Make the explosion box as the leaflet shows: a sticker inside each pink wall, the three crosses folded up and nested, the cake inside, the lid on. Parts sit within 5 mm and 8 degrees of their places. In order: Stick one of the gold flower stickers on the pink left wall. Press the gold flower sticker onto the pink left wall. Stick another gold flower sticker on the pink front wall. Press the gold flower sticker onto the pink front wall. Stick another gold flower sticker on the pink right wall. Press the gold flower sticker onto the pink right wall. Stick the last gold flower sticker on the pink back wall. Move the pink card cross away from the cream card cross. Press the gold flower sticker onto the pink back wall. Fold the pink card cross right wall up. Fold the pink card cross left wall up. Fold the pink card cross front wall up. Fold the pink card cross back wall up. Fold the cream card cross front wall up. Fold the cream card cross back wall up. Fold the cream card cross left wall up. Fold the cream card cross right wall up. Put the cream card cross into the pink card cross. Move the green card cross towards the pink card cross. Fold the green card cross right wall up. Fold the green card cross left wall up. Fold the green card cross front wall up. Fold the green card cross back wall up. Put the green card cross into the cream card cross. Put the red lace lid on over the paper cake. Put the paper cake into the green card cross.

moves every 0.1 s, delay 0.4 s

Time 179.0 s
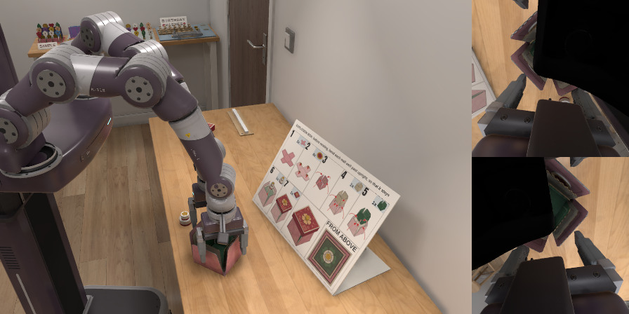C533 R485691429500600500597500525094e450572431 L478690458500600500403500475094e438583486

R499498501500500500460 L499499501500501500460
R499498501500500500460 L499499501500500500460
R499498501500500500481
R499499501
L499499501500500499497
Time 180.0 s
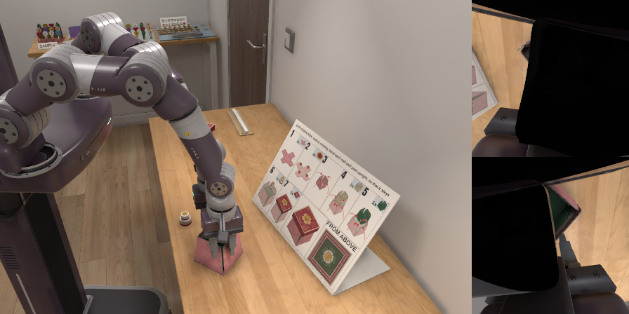C533 R485691429500600500597500525035e450572431 L479690457501600500403501475033e438583486

L499498501500500500503
R499498501 L499498501
hold
L499498501500500500497
hold
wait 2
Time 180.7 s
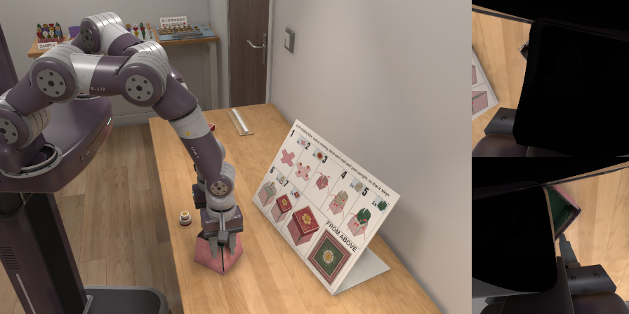C533 R485690429500600500597500525035e450572431 L479689457501600500403501475036e438583486

hold
R501488491e500501501 L497489510e497491508
R503477483 L495478518500500500503
R503467483 L495468519
R502466488 L496465514
R501477494 L497476508
R500491498
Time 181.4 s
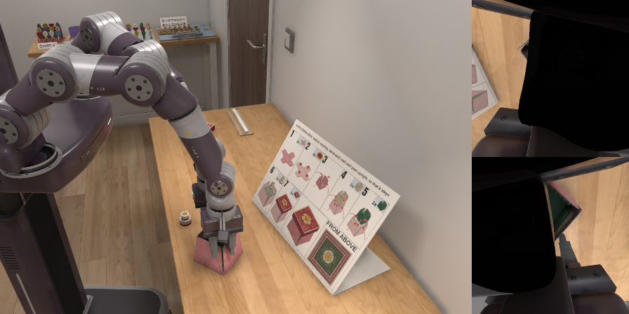C533 R486689428500600500597500525035e449571431 L478688458501600500403501475033e438582487

L499499502
hold
L499499501
hold
hold
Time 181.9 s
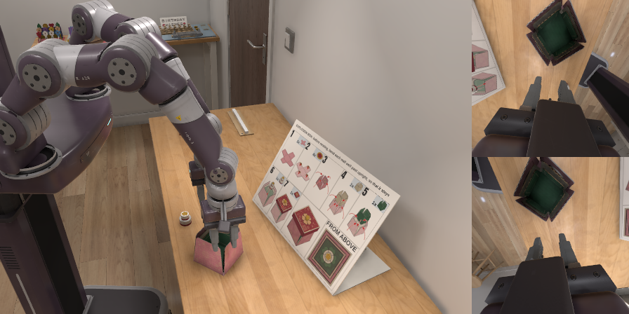C533 R487677422500600500597500525035e445563427 L477676464501600500403501475036e435571492

hold
hold
L498500513499498500509
L496501527499496500500
L493502544500493500500
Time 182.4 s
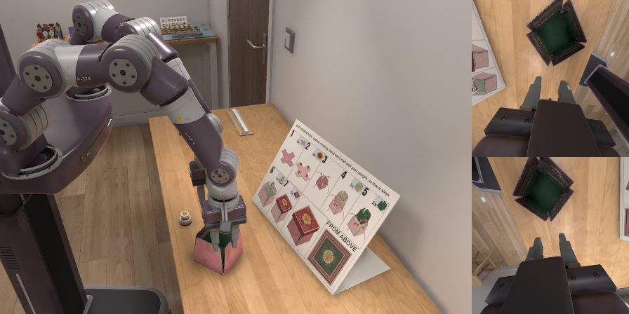C533 R487677422500600500597500525035e445563427 L477676464501600501403501475036e435570492

L492503556500492500500
L491503563500491500500
L491504564501490500500
L491504564501490500500
L491504564501490500500
